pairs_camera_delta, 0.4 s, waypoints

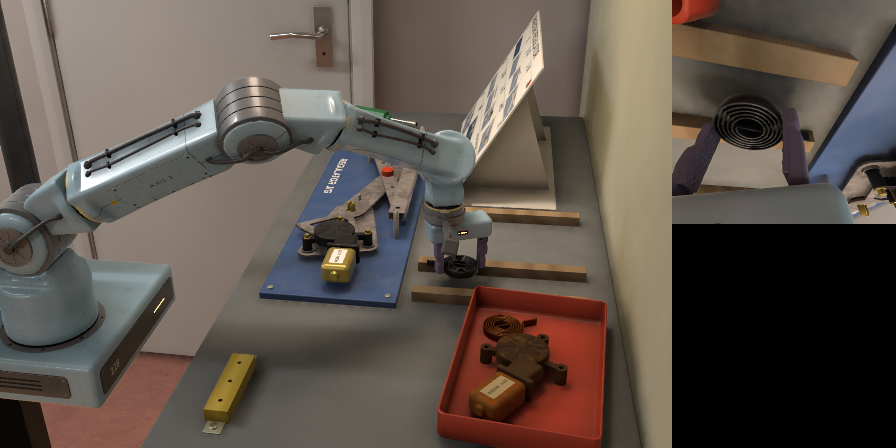R 180 70 1382, 4 89 46, -98 13 -17, 61. Base. Camera 727, -4 -89 -46

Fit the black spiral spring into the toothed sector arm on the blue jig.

position x=-34 y=-73 z=+24 rotation rx=+0.8 ry=+17.9 rz=+9.0 grip=-9
